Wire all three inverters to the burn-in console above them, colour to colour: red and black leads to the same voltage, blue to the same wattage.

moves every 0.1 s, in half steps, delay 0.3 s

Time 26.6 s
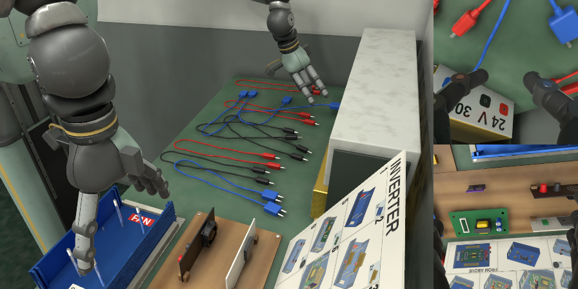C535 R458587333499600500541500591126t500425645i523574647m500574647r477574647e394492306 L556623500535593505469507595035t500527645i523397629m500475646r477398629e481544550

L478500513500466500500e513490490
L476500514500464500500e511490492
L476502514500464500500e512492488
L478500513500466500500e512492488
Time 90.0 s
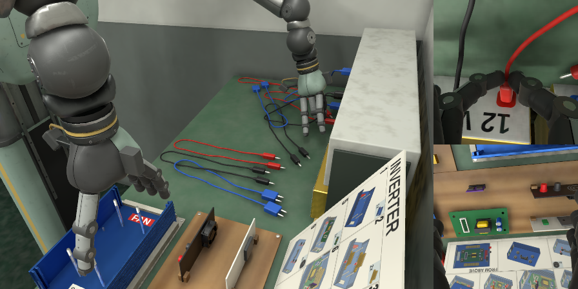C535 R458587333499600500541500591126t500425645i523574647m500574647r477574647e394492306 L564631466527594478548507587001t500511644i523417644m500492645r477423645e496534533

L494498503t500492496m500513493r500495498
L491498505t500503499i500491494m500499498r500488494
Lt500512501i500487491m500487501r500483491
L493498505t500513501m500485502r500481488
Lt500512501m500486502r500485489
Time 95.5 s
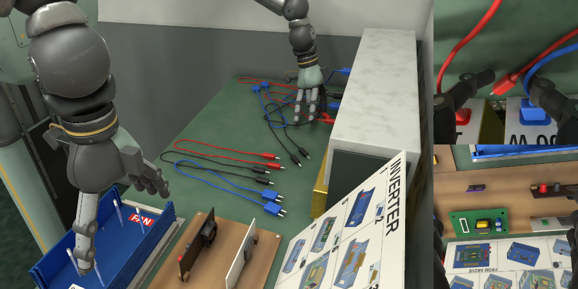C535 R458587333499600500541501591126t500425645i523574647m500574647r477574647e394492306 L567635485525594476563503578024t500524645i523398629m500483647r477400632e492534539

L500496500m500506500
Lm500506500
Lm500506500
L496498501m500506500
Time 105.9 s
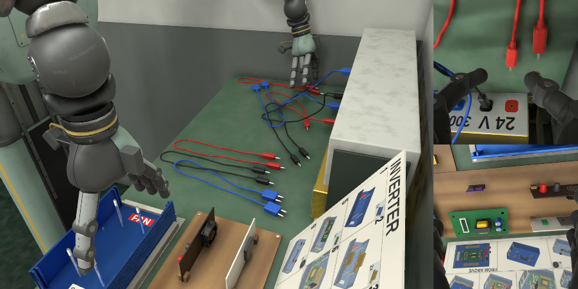C535 R458587333499600500541501591126t500425645i523574647m500574647r477574647e394492306 L569625524524594475559507581037t500528645i523399631m500474647r477397629e482529553

hold
L498508498500504500500t500497500i500498498m500504499
L498520498500506500500t500496500m500506499
L498526498500506500500t500496500m500505500e512504484
L498526500t500496500m500504500
L498524498500502498500t500499500m500501500
L496522499t500492498i500499499m500513496r500502502
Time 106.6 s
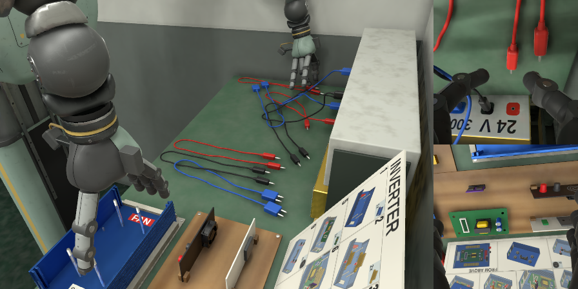C535 R458587333499600500541501591126t500425645i523574647m500574647r477574647e394492306 L569628523523594474561507579031t500526645i523400631m500477646r477397629e483530551

L495520497t500499500i500497497m500501500r500500501
L495514495t500497499i500497497m500504499
Lt500501501m500495502
L496500499i500496496
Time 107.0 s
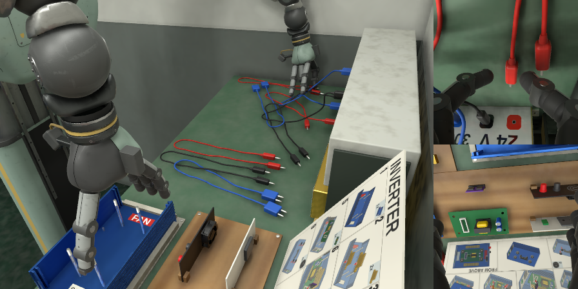C535 R458587333499600500541501591126t500425645i523574647m500574647r477574647e394492306 L569633523523594474562507578019t500521644i523401632m500485645r477398629e484532550

Lr500498498
Lr500498498
hold
hold
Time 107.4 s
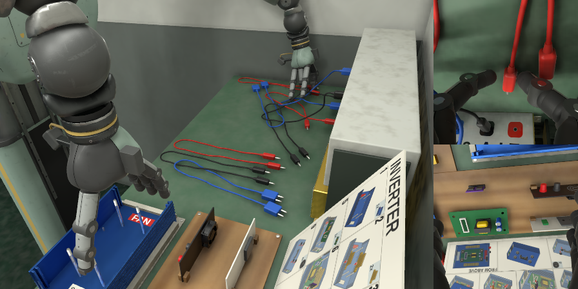C535 R458587333499600500541501591126t500425645i523574647m500574647r477574647e394492306 L569635523523594474562507578022t500521644i523401632m500482646r477399631e484532550

hold
L498500500t500500501
hold
hold
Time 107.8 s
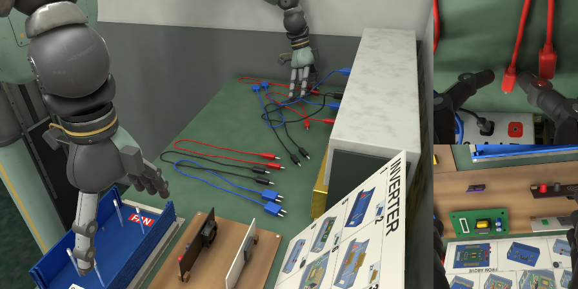C535 R458587333499600500541501591126t500425645i523574647m500574647r477574647e394492306 L569635523523594474562507578023t500521645i523401632m500481647r477399631e484532550

hold
L498498498t500498500i500497497m500502500r500498498
Lt500495500m500505500
Lt500494500
Lt500494500m500505500
L496498499t500494500m500505500
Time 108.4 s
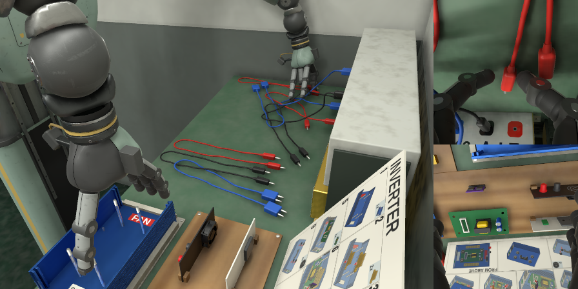C535 R458587333499600500541501591126t500425645i523574647m500574647r477574647e394492306 L569635523523594474562506578020t500520645i523401632m500482647r477399631e484532550

Lt500494500m500505500
Lt500492497i500497497m500511496r500498499
L496496501t500478489i500499499m500531482r500501501
L489488506t500467480i500502502m500546466r500504504
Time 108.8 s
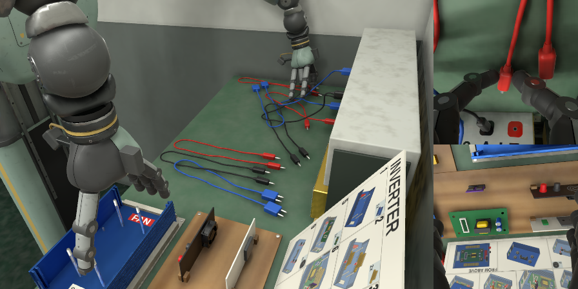C535 R458587333499600500541501591126t500425645i523574647m500574647r477574647e394492306 L569635523523594474562506578011t500515646i523401633m500486647r477400631e484532550

L484472512t500471483i500505504m500541472r500506505
L484446512t500478488i500507505m500534480r500506505
L491422505t500483492i500507505m500526487r500506505
L509414493500494500500r500507505
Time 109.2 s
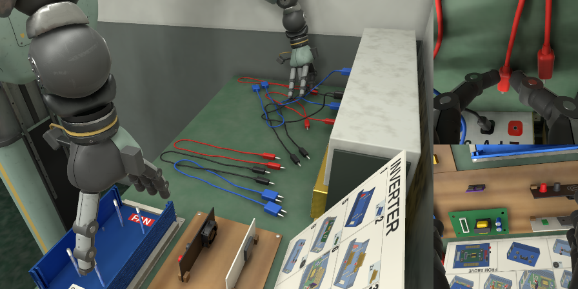C535 R458587333499600500541501591126t500425645i523574647m500574647r477574647e394492306 L567633524523594474562507578007t500512645i523404635m500487646r477402634e482531552

L527420480500488500500t500482491i500505503m500529485
L550458467500480502500t500478489i500503502m500534481
L561504461500474502500t500479489i500503502m500533481r500504502
L548546467500482500500t500482491i500503502m500529485r500504502
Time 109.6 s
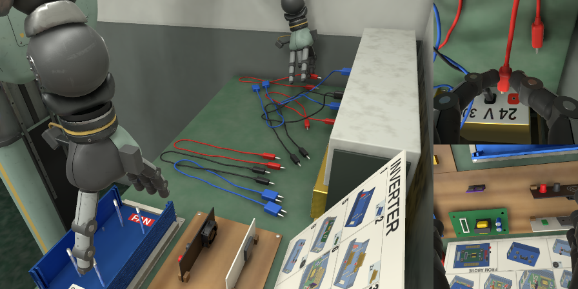C535 R457586333499600500541501591126t500425645i523574647m500574647r477574647e394492306 L569616523525593475558506581008t500512645i523411640m500487647r477410639e480526555

L528566482i500501501r500504502
L509562495t500478489m500534481r500505503
L502542500t500475486i500498499m500538476r500505502
L498522500t500476487i500498499m500537477r500504502
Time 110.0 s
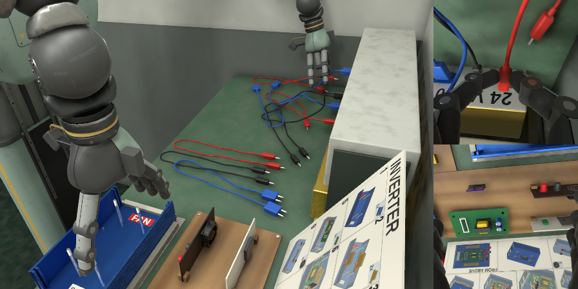C535 R458587333499600500541501591126t500425645i523574647m500574647r477574647e394492306 L580624517527594478548507588008t500512645i523414642m500487647r477414642e489530543

Lt500481491i500499499m500530484r500504502
Lt500483492m500527486r500505502
Li500499499r500504501
hold
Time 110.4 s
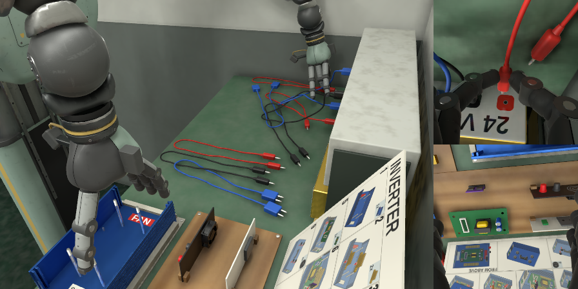C535 R458587333499600500541501591126t500425645i523574647m500574647r477574647e394492306 L580630517527594478548507587008t500512645i523413641m500487647r477419644e491533541

hold
L504498497500496500500
L511498494500492498500
L515498492500490498500
L513498492500490498500
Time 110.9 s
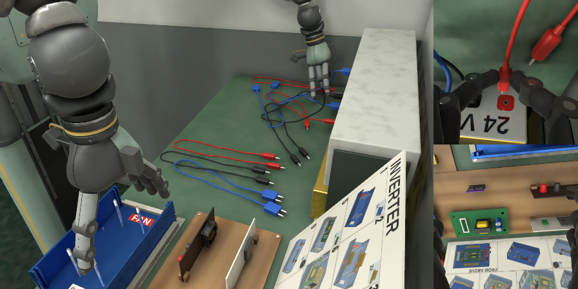C535 R457587333499600500541501591126t500425645i523574647m500574647r477574647e394492306 L581630517527594478547507588008t500512645i523417643m500487647r477423645e491533541

L511496492
L509496495
L509496495
L507498495
